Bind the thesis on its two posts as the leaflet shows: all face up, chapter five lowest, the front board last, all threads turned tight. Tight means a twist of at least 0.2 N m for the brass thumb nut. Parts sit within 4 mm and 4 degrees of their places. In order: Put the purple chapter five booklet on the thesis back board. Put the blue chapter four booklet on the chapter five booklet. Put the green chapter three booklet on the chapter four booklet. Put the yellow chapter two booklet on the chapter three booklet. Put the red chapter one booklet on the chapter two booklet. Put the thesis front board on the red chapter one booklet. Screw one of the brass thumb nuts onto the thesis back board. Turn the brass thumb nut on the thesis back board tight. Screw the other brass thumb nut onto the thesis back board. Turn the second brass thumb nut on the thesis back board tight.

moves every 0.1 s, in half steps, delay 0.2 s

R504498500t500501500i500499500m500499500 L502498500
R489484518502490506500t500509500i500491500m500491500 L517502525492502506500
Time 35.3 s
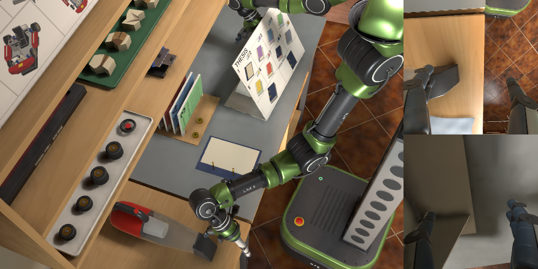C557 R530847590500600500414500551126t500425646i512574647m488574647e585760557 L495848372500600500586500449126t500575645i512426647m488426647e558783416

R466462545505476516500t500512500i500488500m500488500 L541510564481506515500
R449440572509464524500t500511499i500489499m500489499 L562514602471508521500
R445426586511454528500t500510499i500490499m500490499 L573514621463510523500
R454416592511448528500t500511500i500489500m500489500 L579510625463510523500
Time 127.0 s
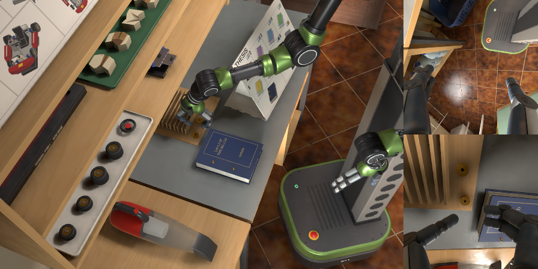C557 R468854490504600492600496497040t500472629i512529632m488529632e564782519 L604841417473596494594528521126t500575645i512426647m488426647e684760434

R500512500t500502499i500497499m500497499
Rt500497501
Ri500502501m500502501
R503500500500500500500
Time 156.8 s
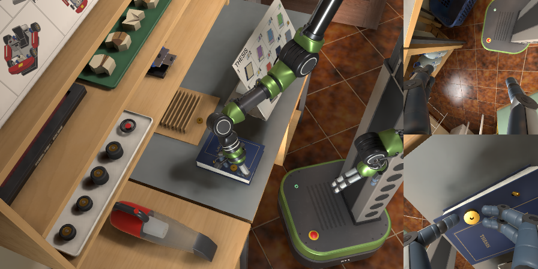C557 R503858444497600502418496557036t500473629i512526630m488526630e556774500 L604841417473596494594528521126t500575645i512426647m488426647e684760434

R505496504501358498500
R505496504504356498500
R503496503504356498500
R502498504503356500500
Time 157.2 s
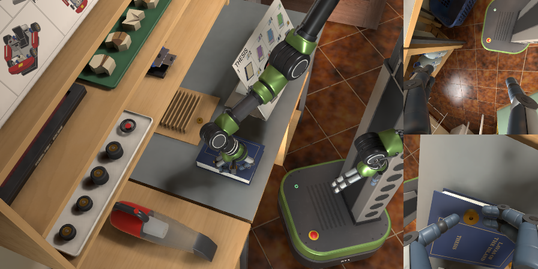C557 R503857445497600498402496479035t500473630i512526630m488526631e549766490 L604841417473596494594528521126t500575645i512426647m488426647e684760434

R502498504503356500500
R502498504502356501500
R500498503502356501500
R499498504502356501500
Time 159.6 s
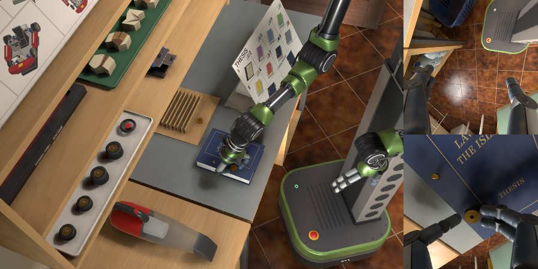C557 R503858445502600502585498552027t500478630i512522631m488522631e578784511 L604841417473596494594528521126t500575645i512426647m488426647e684760434

R502502501501506498500t500505500i500494500m500495500
R502500501500516500500t500505500i500498500m500495500
R502500501500530500500t500503498i500497498m500497498
R502500501500560500500t500511493i500491495m500491495
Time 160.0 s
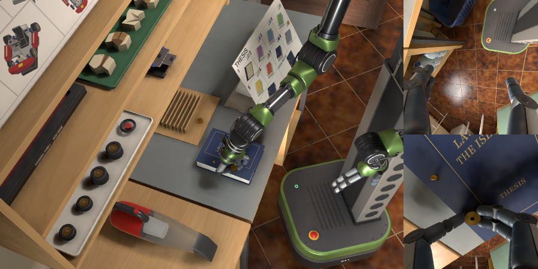C557 R503858445502600502587497549018t500482630i512518632m488517632e578784511 L604841417473596494594528521126t500575645i512426647m488426647e684760434

R500502503500590500500t500517487i500485492m500486492
R500500503500616500500t500519486i500485492m500485492
R500498503499632502500t500519487i500485492
R502496501500640503500t500518488
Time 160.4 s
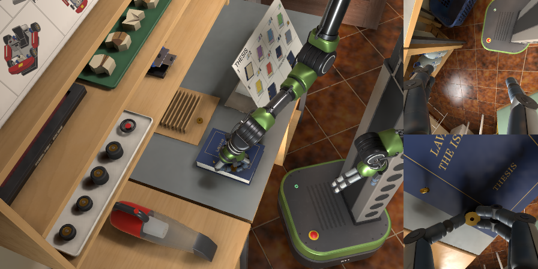C557 R503859445504600501600496508014t500484628i512516630m488515630e576783507 L604841417473596494594528521126t500575645i512426647m488426647e683760434

R502496501503644503500
R502496501503644503500
R503496500502646501500
R503496500502644501500
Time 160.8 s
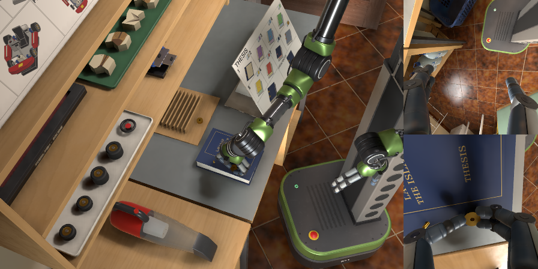C557 R503859445503600497574496433014t500484627i512516630m488515630e569778497 L604841417473596494594528521126t500575645i512426647m488426647e683760434

R503496500503644500500
R503496500504644498500
R503496500503644497500
R501496498501644498500
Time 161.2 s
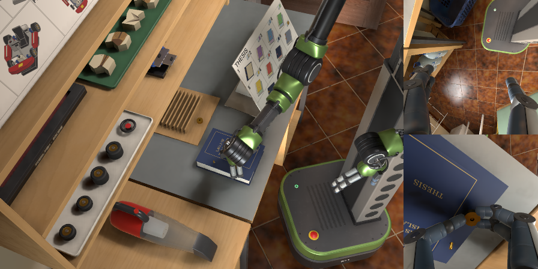C557 R503859445499600497500497400014t500484627i512516630m488515630e558769487 L604841417473596494594528521126t500575645i512426647m488426647e684760434

R501496498500646497500
R501496498500646497500
R503496500500646497500
R502496501500644497500
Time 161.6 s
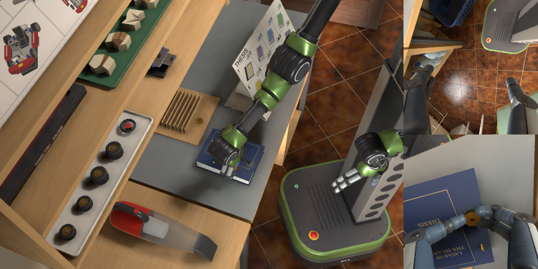C557 R503859445497600498427497432013t500484627i512516630m488515630e548762485 L604841417473596494594528521126t500575645i512426647m488426647e684760434

R502498501498644499500
R500498500498644499500
R500498500496646499500
R502498501496646499500
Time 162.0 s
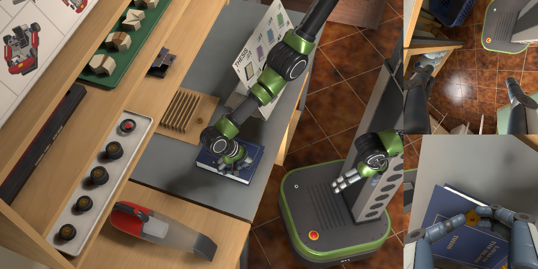C557 R503859445496600502400496508013t500485627i512516630m488515630e550768493 L604841417473596494594528521126t500575645i512426647m488426647e684760434

R502498501496646499500
R500498503497646500500
R500498503497646500500
R500498503496646502500t500517489m500486492
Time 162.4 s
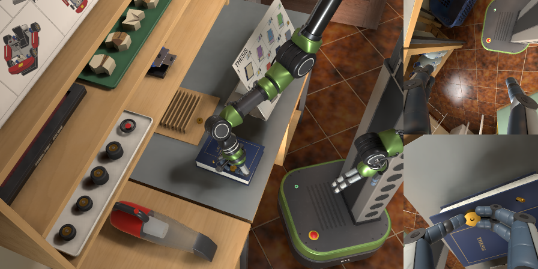C557 R503859444498600504439496579013t500485627i512516630m488515630e561777503 L604841417473596494594528521126t500575645i512426647m488426647e683760434

R500498503496644502500
R502498504495638503500
R500498503496632505500
R502498501496612505500
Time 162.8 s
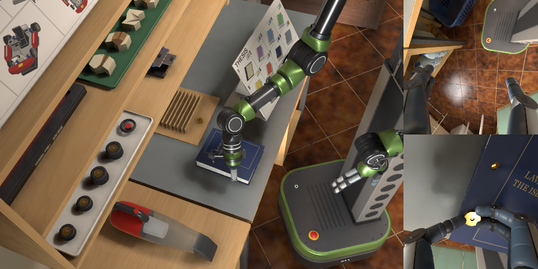C557 R503859445502600505517495598013t500485627i512516630m488515630e572783510 L604841417473596494594528521126t500575645i512426647m488426647e683760434

R500496500496572505500
hold
hold
hold
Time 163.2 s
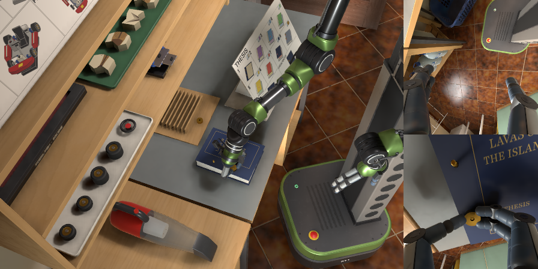C557 R502859445502600502561497579013t500485627i512516630m488515630e577784512 L604841417473596494594528521126t500575645i512426647m488426647e683760434

hold
Rt500515492i500487494m500488494
R503492500500498500500t500506497i500494498m500495498
R503488500500486500500t500499500i500500501m500500501
R503486500500466500500t500498500i500501500m500502500
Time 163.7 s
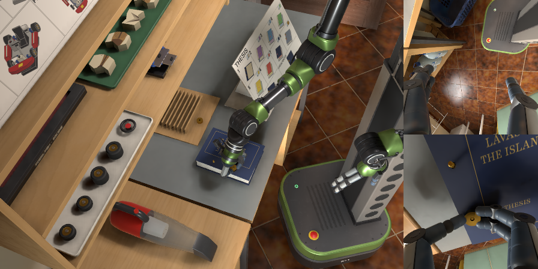C557 R502859445502600502562497578014t500484628i512516630m488515630e577784512 L604841417473596494594528521126t500575645i512426647m488426647e683760434

R503488500500432500500t500498499i500503499m500503499
R503492500500402500500t500497499i500503498m500504498
R502498501500378500500t500493500i500508499m500509499
R500500500498366499500t500493501i500507500m500508500
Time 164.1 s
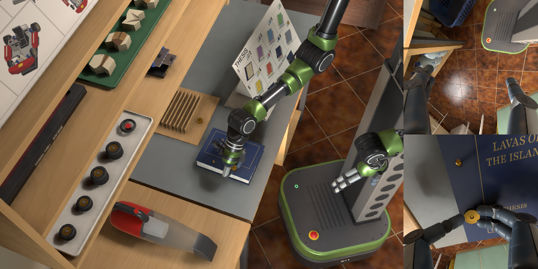C557 R503857445501600503541497591019t500482628i512518630m488517630e575784512 L604841417473596494594528521126t500575645i512426647m488426647e684760434

R498498499498360499500t500495502m500505501
R501498498498358499500t500497501m500502501
R503498500498356499500
R504498501500356497500
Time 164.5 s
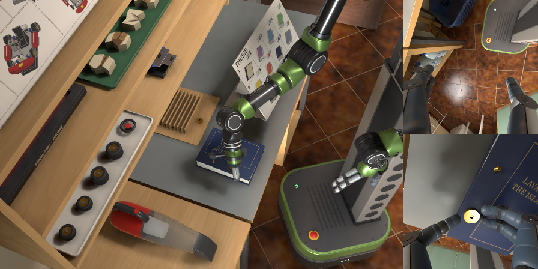C557 R503858445498600504467496594034t500474629i512525630m488525630e565780507 L604841417473596494594528521126t500575645i512426647m488426647e684760434

R503496503500356497500
R503496503501356496500
R503498503503356497500
R505498504503356497500
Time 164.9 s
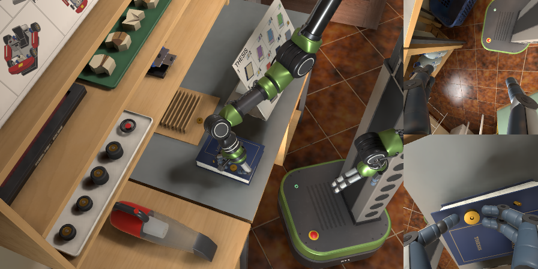C557 R503858445496600501408496539035t500473629i512526630m488525630e554772497 L604841417473596494594528521126t500575645i512426647m488426647e684760434

R505498504503358500500
R503496505503358500500
R503496505503356500500
R502498504503356500500
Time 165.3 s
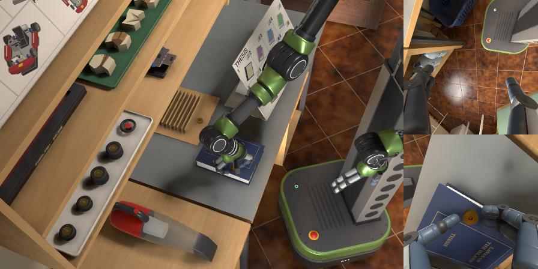C557 R503858445497600498409496459035t500473629i512526630m488525630e549764488 L604841417473596494594528521126t500575645i512426647m488426647e684760434

R502498504503356500500
R500500503502356501500
R502500504503356503500
R502498504503356503500
